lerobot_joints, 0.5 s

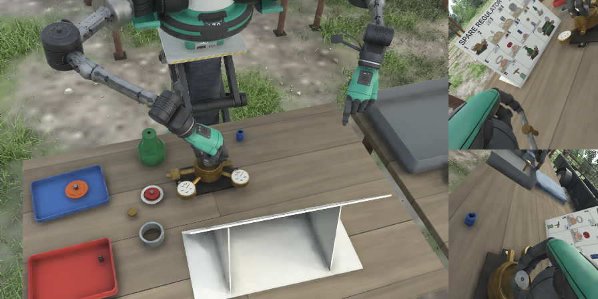R joints 100 52 -95 96 111 -55 -34, 525 -125 93, -1 -1 -100, 31 95 -1, 20, tips 14 29 124, 24 63 125, 6 65 125, -10 40 58, -22 41 53. L joints 74 78 -58 110 91 -63 -5, 504 289 142, -1 0 -100, -82 58 1, 43, tips 15 -8 125, 15 -85 125, 6 -45 63, -10 -43 56, -22 -42 51. Torso joints 230. Base. Camera 1217 -323 982, -61 21 -76, 29 96 4
{"right_j1.pos": 100.0, "right_j2.pos": 52.2, "right_j3.pos": -95.2, "right_j4.pos": 96.4, "right_j5.pos": 110.7, "right_j6.pos": -54.8, "right_j7.pos": -34.5, "right_grip.pos": 21, "right_thumb_x.pos": 14.2, "right_thumb_y.pos": 28.8, "right_thumb_z.pos": 123.8, "right_index_x.pos": 23.8, "right_index_y.pos": 62.8, "right_index_z.pos": 124.9, "right_middle_x.pos": 6.4, "right_middle_y.pos": 64.7, "right_middle_z.pos": 124.8, "right_ring_x.pos": -9.7, "right_ring_y.pos": 40.1, "right_ring_z.pos": 58.4, "right_little_x.pos": -21.5, "right_little_y.pos": 40.8, "right_little_z.pos": 53.0, "left_j1.pos": 73.9, "left_j2.pos": 77.8, "left_j3.pos": -58.2, "left_j4.pos": 110.1, "left_j5.pos": 91.3, "left_j6.pos": -62.8, "left_j7.pos": -4.7, "left_grip.pos": 44, "left_thumb_x.pos": 15.3, "left_thumb_y.pos": -7.6, "left_thumb_z.pos": 124.7, "left_index_x.pos": 14.9, "left_index_y.pos": -85.5, "left_index_z.pos": 125.3, "left_middle_x.pos": 6.1, "left_middle_y.pos": -44.8, "left_middle_z.pos": 62.9, "left_ring_x.pos": -10.4, "left_ring_y.pos": -43.4, "left_ring_z.pos": 55.7, "left_little_x.pos": -21.9, "left_little_y.pos": -41.6, "left_little_z.pos": 51.1, "t1.pos": 229.7, "forward.pos": 0.0, "left.pos": 0.0, "turn_left.pos": 0.0}

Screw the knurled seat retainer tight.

{"right_j1.pos": 107.3, "right_j2.pos": 54.3, "right_j3.pos": -103.6, "right_j4.pos": 114.7, "right_j5.pos": 65.7, "right_j6.pos": -55.4, "right_j7.pos": 48.7, "right_grip.pos": 5, "right_thumb_x.pos": 16.3, "right_thumb_y.pos": 43.1, "right_thumb_z.pos": 119.8, "right_index_x.pos": 22.1, "right_index_y.pos": 54.4, "right_index_z.pos": 122.1, "right_middle_x.pos": 6.1, "right_middle_y.pos": 57.4, "right_middle_z.pos": 121.8, "right_ring_x.pos": -9.6, "right_ring_y.pos": 41.5, "right_ring_z.pos": 56.7, "right_little_x.pos": -21.4, "right_little_y.pos": 41.3, "right_little_z.pos": 51.6, "left_j1.pos": 73.9, "left_j2.pos": 77.8, "left_j3.pos": -58.2, "left_j4.pos": 110.3, "left_j5.pos": 91.2, "left_j6.pos": -62.7, "left_j7.pos": -4.6, "left_grip.pos": 29, "left_thumb_x.pos": 16.0, "left_thumb_y.pos": -20.6, "left_thumb_z.pos": 124.4, "left_index_x.pos": 16.4, "left_index_y.pos": -73.0, "left_index_z.pos": 125.4, "left_middle_x.pos": 6.1, "left_middle_y.pos": -44.9, "left_middle_z.pos": 62.8, "left_ring_x.pos": -10.6, "left_ring_y.pos": -43.7, "left_ring_z.pos": 55.4, "left_little_x.pos": -21.2, "left_little_y.pos": -40.9, "left_little_z.pos": 51.3, "t1.pos": 230.4, "forward.pos": 0.1, "left.pos": -0.1, "turn_left.pos": 0.0}
